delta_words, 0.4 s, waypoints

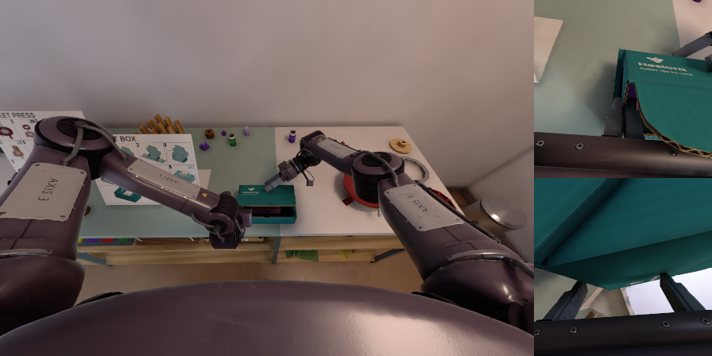R 4 602 391, -82 40 -40, -1 -72 -70, 96. L -103 604 294, 1 70 71, 100 -4 2, 2. Base. Head 0 54. Camera 699, 0 81 58, 100 0 0

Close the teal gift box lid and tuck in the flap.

R right 1 near 1 tipaway 0 L right 0 tipaway 0 open 2 B500500500 E499500
